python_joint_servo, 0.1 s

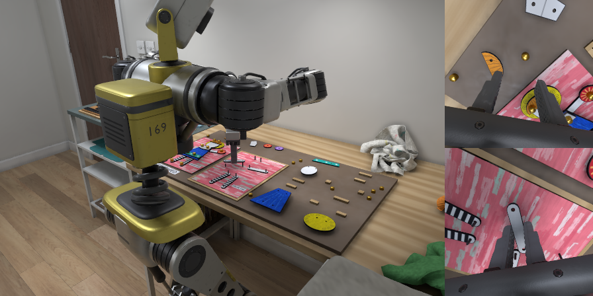R joints 87 -2 -107 94 85 -73 -35, 333 81 50, 0 -1 -100, 74 67 0, 15. L joints 89 46 -105 85 91 -74 -16, 499 262 70, 0 0 -100, -82 -57 0, 46. Torso joints 394. Base. Camera -427 -668 555, 63 67 -40, 72 -70 -3
right.servo_j([1.515, -0.034, -1.875, 1.637, 1.491, -1.281, -0.610])
right.gripper.move(0.015)
left.servo_j([1.550, 0.795, -1.835, 1.477, 1.585, -1.292, -0.283])
left.gripper.move(0.046)
torso.move(0.394)
base.move(0.000, 0.000, 0.000)

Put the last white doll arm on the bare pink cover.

right.servo_j([1.505, -0.034, -1.883, 1.634, 1.482, -1.275, -0.609])
right.gripper.move(0.010)
